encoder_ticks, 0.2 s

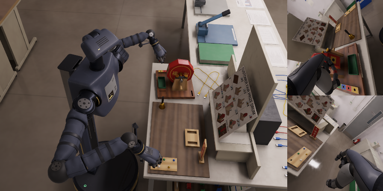R joints 73 82 -67 131 71 -66 37, 449 -293 324, 0 0 -100, 97 25 0, 46, tips 15 5 125, 15 88 125, 6 44 74, -10 40 66, -21 39 59. L joints -48 42 67 96 96 -80 -82, 236 618 189, 16 17 -97, -77 63 -2, 2, tips 18 -34 106, 18 -58 108, 7 -44 64, -10 -42 57, -22 -41 52. Torso joints 755. Base. Camera 620 -975 1535, -21 66 -73, 95 32 2
2879,2985,1287,3535,2860,1300,2467,46,15,5,125,15,88,125,6,44,74,-10,40,66,-21,39,59,1498,2530,2812,3142,3137,1141,1120,2,18,-34,106,18,-58,108,7,-44,64,-10,-42,57,-22,-41,52,755,0,0,2048

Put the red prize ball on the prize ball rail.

2879,2984,1287,3534,2860,1300,2467,46,15,5,125,15,88,125,6,44,74,-10,40,66,-21,39,59,1517,2561,2808,3033,3138,1132,1037,0,18,-36,105,19,-55,106,7,-45,64,-10,-43,57,-21,-41,52,755,0,0,2048
